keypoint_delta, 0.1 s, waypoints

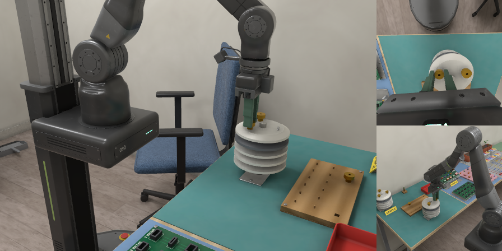R 151 320 793, 0 100 0, 47 0 88, 23. Base. Camera 480, 0 39 92, 100 0 0

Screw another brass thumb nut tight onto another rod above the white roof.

R501500500492500517508500484 B501500500
